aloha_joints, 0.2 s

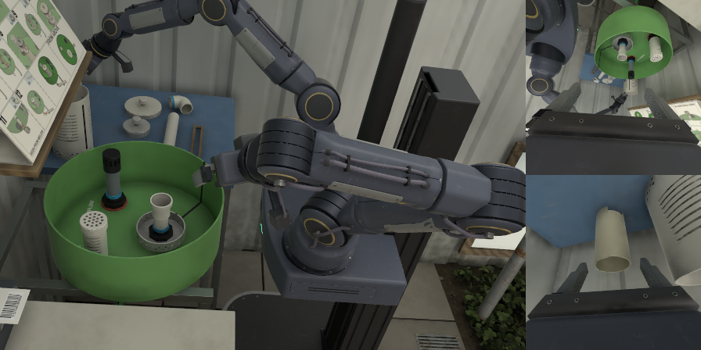R joints 3 51 -26 61 16 29 -22, 717 -404 934, 58 -8 -81, 15 99 0, 90. L joints -36 -33 -35 107 1 85 -68, 274 271 1182, 26 -63 -73, 93 38 0, 110. Torso joints 506. Base. Camera 307 965 1749, -9 -77 -63, -99 1 13
[-0.623, -0.582, -0.608, 1.859, 0.018, 1.484, -1.183, 1.00, 0.059, 0.891, -0.462, 1.066, 0.279, 0.511, -0.381, 0.82, 0.506, 0.000, 0.000, 0.000]

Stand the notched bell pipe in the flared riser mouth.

[-0.623, -0.581, -0.608, 1.859, 0.018, 1.484, -1.184, 1.00, 0.087, 0.953, -0.449, 1.000, 0.285, 0.513, -0.380, 0.82, 0.506, 0.000, 0.000, 0.000]
